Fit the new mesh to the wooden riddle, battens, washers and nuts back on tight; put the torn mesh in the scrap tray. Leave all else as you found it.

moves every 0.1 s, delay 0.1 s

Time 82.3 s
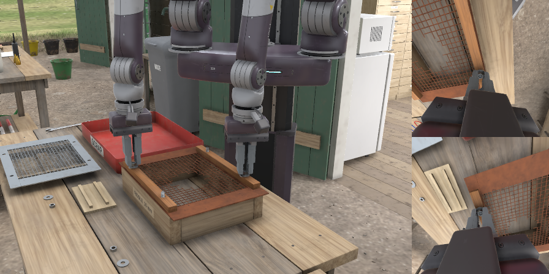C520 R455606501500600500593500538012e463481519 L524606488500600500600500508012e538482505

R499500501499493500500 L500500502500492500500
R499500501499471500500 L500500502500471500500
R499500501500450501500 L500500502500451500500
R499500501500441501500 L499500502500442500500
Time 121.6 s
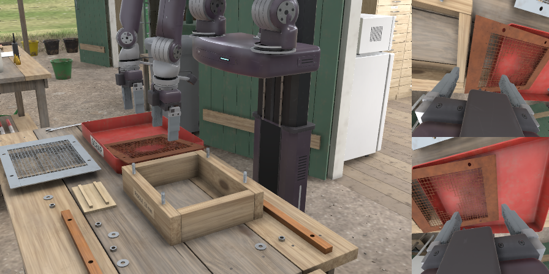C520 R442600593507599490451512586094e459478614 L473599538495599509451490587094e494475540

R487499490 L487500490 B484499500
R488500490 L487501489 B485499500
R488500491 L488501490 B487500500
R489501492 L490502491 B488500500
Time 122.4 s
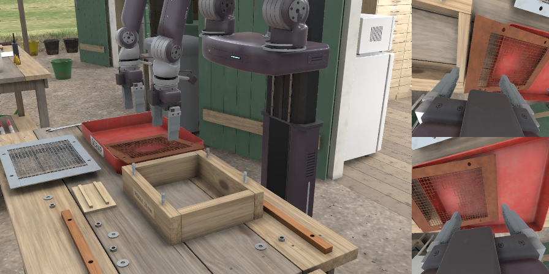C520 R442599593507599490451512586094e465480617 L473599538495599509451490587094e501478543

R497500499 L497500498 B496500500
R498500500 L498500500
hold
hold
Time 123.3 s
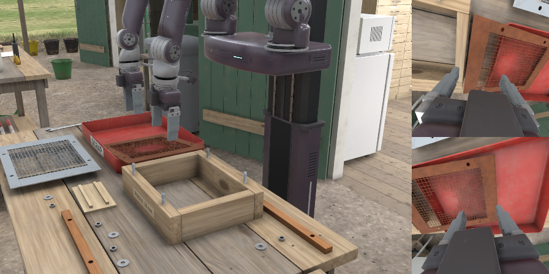C520 R442603594506599491451511586055e464484617 L471600540494599509451490587094e501479546

R495535511505501503500 L488514525
R495538512505501503475 L487515526502501501500
R496535511504501503500 L489513522
R497529507503500503500 L493511515
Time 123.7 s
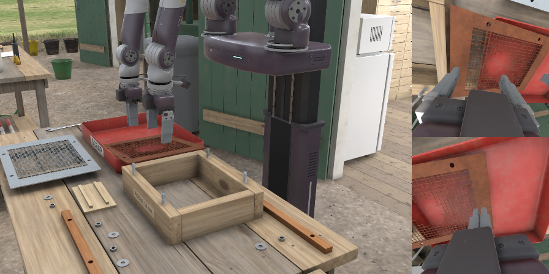C520 R439616598503600497451504587000e460493615 L466605549494599511452488587094e497483550

R499522504 L497507508501500501500
R501515501 L500505504
R501509500 L501503501
R501505500
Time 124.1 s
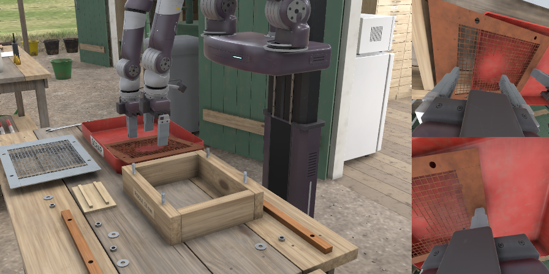C520 R438626601500600500451500587000e458503614 L464608553494599512452486587094e494487553

R501502500
R501500499
hold
hold
hold
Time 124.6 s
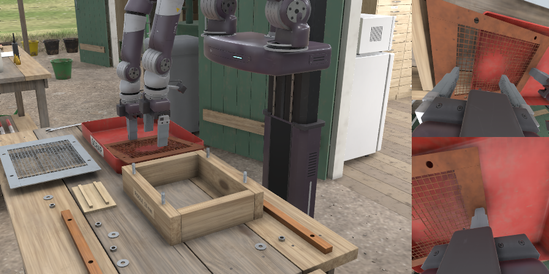C520 R438627601500600500451500587000e458503614 L464609553493599512452486587094e494487553

hold
L503501499
R501500498 L504501498
L503501498
R502500498
hold
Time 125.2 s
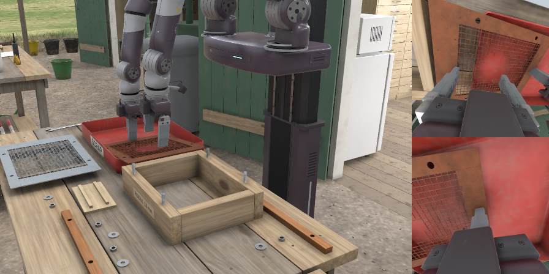C520 R438627600500600500451500587000e458503613 L464609553493599512452486587094e494487553

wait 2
R501501500
R501503500
R501504500
hold
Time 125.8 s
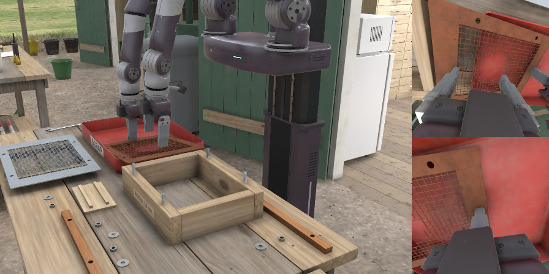C520 R438628600500600500451500587000e458504613 L464609553493599512452486587094e494487553

R501503501
R500502503
R498502506
R497503509
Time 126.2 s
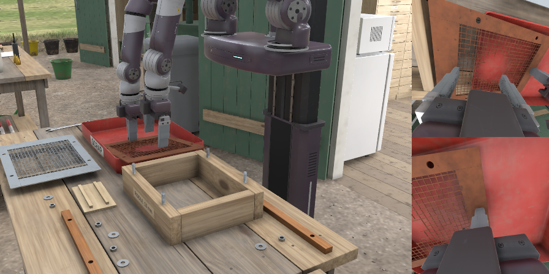C520 R438628600500600499451501587000e457504614 L464609553493599512452486587094e494487553

R497502511
R497502513
R496502513
R495502513
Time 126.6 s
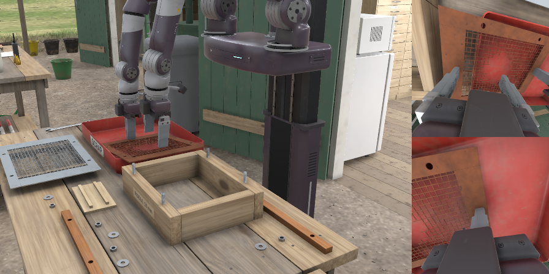C520 R436628605500600499451501587000e455504617 L464609553493599512452486587094e494487553

R495502513501501501500
R495502513
R496502513
R496502513
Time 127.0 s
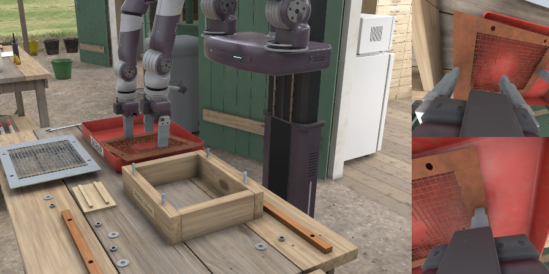C520 R433628610499600500452500588000e453504621 L464609553493599512452486587094e494487553

R497502512
R497502510
R498502508
R499502505
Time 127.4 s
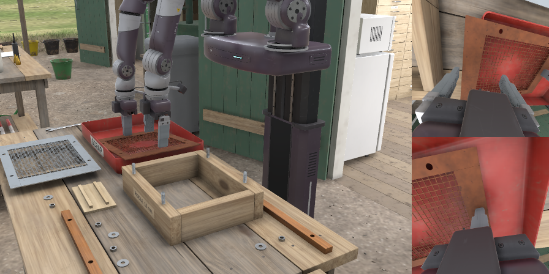C520 R431628614500600500452500588000e451504624 L464609553493599512452486587094e494487553

hold
R501502502
hold
hold
